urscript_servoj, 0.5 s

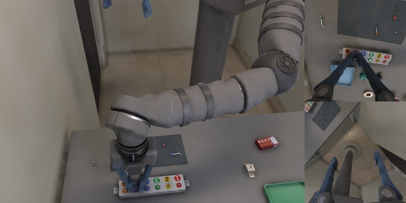R joints 115 19 -97 108 -98 101 -152, 416 0 313, 0 0 -100, 45 -89 0, 124. L joints 58 36 -55 64 97 -111 -65, 638 346 29, 1 0 -100, -86 52 -1, 6. Camera 806 644 639, -44 -58 -69, -80 60 0
servoj([2.0089, 0.3284, -1.6964, 1.8776, -1.7173, 1.7710, -2.6554]) # right
rq_move(0) # right
servoj([1.0141, 0.6268, -0.9647, 1.1218, 1.6879, -1.9315, -1.1334]) # left
rq_move(242) # left

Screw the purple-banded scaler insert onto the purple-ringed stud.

servoj([2.0093, 0.3287, -1.6962, 1.8786, -1.7175, 1.7711, -2.6543]) # right
servoj([1.0286, 0.6167, -0.9523, 1.0523, 1.6789, -1.9236, -1.1954]) # left
rq_move(239) # left
